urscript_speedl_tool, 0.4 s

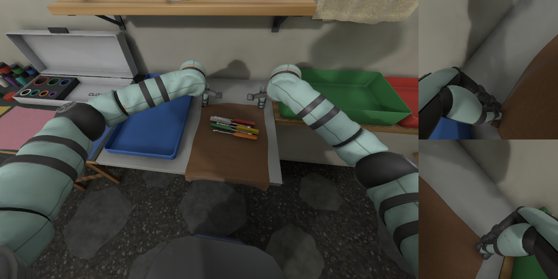R 186 434 438, 0 100 0, 14 0 99, 0, tips 11 42 104, 18 40 105, 3 37 105. L -33 433 467, -1 100 0, -14 0 -99, 0, tips 13 -32 106, 18 -41 105, 4 -36 104. Base. Head 9 41. Camera 455, -3 83 55, 100 4 0

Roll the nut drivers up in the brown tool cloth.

speedl(in_tool([0.000, -0.001, -0.004, 0.00, 0.00, 0.00]), a=5) # right
rq_move(255) # right
set_thumb([-0.013, -0.084, 0.039]) # right
set_index([0.008, 0.053, 0.027]) # right
set_middle([-0.003, 0.031, 0.014]) # right
speedl(in_tool([-0.001, 0.002, -0.005, 0.00, 0.00, 0.00]), a=5) # left
rq_move(255) # left
set_thumb([0.000, 0.000, 0.000]) # left
set_index([0.000, 0.000, 0.000]) # left
set_middle([0.000, 0.000, 0.000]) # left
set_base([0.000, 0.000, 0.000])
set_head([0.00, 0.00])
